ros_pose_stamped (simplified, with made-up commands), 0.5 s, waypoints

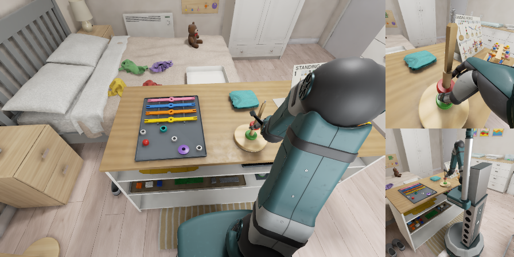R 527 -188 899, 51 25 -82, 45 -89 1, 29, tips 15 16 124, 15 75 126, 6 45 63. Base. Head -5 50. Camera 17 166 1520, 64 -6 -77, -10 -100 0
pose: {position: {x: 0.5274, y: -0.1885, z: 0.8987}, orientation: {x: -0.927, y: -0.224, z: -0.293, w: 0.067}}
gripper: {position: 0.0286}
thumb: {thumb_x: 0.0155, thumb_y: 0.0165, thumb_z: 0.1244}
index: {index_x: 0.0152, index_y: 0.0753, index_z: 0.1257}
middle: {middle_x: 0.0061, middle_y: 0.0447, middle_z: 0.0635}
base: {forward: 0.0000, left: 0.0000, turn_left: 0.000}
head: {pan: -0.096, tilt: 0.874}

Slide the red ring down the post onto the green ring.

pose: {position: {x: 0.5272, y: -0.1892, z: 0.8453}, orientation: {x: -0.927, y: -0.223, z: -0.293, w: 0.066}}
gripper: {position: 0.0132}
thumb: {thumb_x: 0.0162, thumb_y: 0.0243, thumb_z: 0.1234}
index: {index_x: 0.0160, index_y: 0.0667, index_z: 0.1246}
middle: {middle_x: 0.0061, middle_y: 0.0448, middle_z: 0.0634}
base: {forward: 0.0000, left: 0.0000, turn_left: -0.001}
